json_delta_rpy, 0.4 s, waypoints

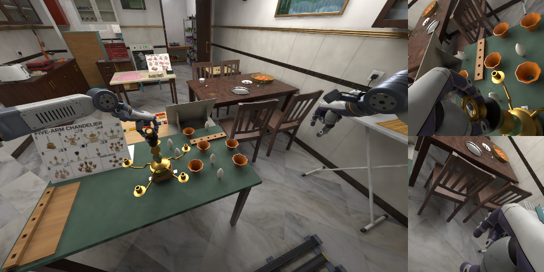R 541 -418 1178, 9 -2 -100, 98 -17 9, 26, tips 15 18 124, 15 76 125, 7 43 74, -10 40 66, -21 39 59. L 609 241 1093, 0 0 -100, -72 70 0, 20, tips 16 -29 124, 24 -64 125, 6 -64 125, -10 -43 56, -22 -41 51. Base. Head 0 40. Camera 136 1 1478, 77 0 -64, 0 -100 0

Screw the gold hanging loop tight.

{"right": {"position": {"x": -0.6, "y": 0.0, "z": 0.1}, "grip": 0.29, "thumb": {"thumb_x": -0.1, "thumb_y": 0.0, "thumb_z": 0.0}, "index": {"index_x": -0.1, "index_y": 0.4, "index_z": 0.5}, "middle": {"middle_x": 0.0, "middle_y": 0.0, "middle_z": 0.1}, "ring": {"ring_x": 0.0, "ring_y": 0.2, "ring_z": -0.4}, "little": {"little_x": -0.6, "little_y": -0.2, "little_z": 0.2}}, "left": {"position": {"x": 0.0, "y": 0.1, "z": 0.9}, "rotation": {"roll": 0.0, "pitch": 0.1, "yaw": -42.7}, "grip": 0.06, "thumb": {"thumb_x": 0.0, "thumb_y": -15.4, "thumb_z": -4.8}, "index": {"index_x": -1.1, "index_y": 8.2, "index_z": -2.3}, "middle": {"middle_x": -0.1, "middle_y": 8.0, "middle_z": -3.2}, "ring": {"ring_x": 0.1, "ring_y": 0.0, "ring_z": -0.2}, "little": {"little_x": 0.3, "little_y": 0.0, "little_z": 0.0}}, "base": {"forward": -0.1, "left": 0.2, "turn_left": 0.0}}
